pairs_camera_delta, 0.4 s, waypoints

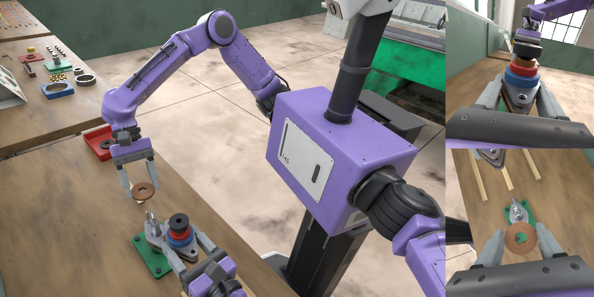R -204 100 716, 23 96 12, -88 26 -39, 57. L -86 194 591, -64 -50 59, 77 -37 52, 58. Base. Camera 718, 4 -79 -62

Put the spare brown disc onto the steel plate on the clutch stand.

R: position x=+35 y=+32 z=-47 rotation rx=-0.2 ry=+0.6 rz=+0.6 grip=-10 | L: position x=+0 y=-2 z=-2 rotation rx=+0.0 ry=-0.1 rz=+0.0 grip=-10 | base forward=+0 left=+0 turn_left=+0.0
